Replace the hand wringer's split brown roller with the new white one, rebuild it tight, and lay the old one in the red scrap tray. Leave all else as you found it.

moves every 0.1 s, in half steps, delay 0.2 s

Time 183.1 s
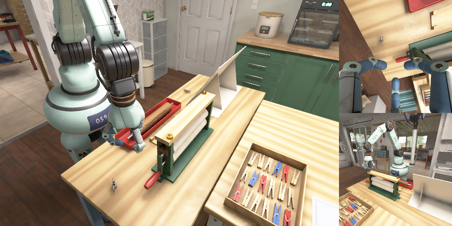C536 R471608355501600501599499516041t500471632i524514632m475515632e435487410

R450592488
R461596490500496500500
R474592493
R485578495498500500500
R492560500
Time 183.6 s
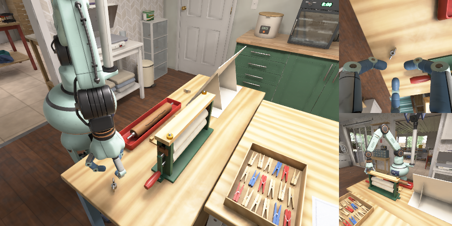C536 R458632352500600501598499522041t500471632i525514632m475515632e437497395

R496540501
R500522500
hold
hold
hold
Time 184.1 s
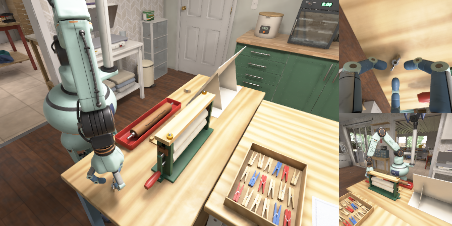C536 R457642352500600500598500521041t500471632i525514632m475515632e439503390

hold
R500518502
R500534502
R500536500
R500530500t500506500i496498500m504498500
R500524502
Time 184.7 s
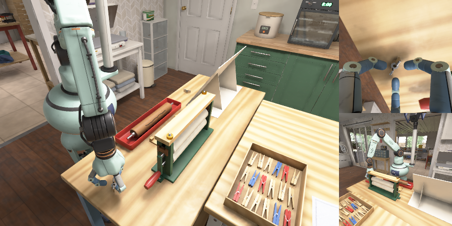C536 R457648352500600500598500521041t500471632i525514632m475515632e441507387

R500518502t500505500i496498500m504498500
R500510500t500503500i496498500m504497500
Rt500502500i496498500m504497500
Rt500502500i496498500m504497500
Rt500503500i496498500m504498500
